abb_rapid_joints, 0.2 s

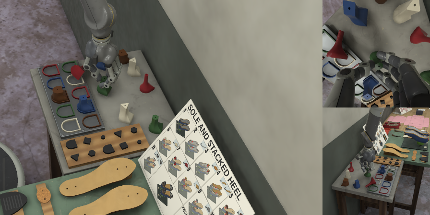R joints -18 65 -22 97 40 28 -12, 618 -6 69, 6 -4 -100, 87 -49 7, 16, tips 0 -15 173, 30 9 175, 0 24 179, -30 9 175. Torso joints 962. Base. Camera 401 -1342 1437, 22 64 -74, 97 -20 12
MoveAbsJ [-17.7,64.7,-21.8,96.7,39.6,27.6,-12.2], vmax, fine, tool0;
g_MoveTo 15.8;
Set_thumb [0.0,-15.4,173.4];
Set_index [30.3,9.4,174.6];
Set_middle [0.0,23.6,179.1];
Set_ring [-30.3,8.9,174.9];
Set_torso [961.8];
Set_base [0.0,0.0,0.0];

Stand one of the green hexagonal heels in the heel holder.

MoveAbsJ [-16.1,60.0,-20.6,101.3,37.7,26.2,-16.9], vmax, fine, tool0;
g_MoveTo 0.9;
Set_thumb [0.0,-6.5,170.5];
Set_index [30.3,8.6,174.3];
Set_middle [0.0,5.2,173.0];
Set_ring [-30.3,8.1,174.7];
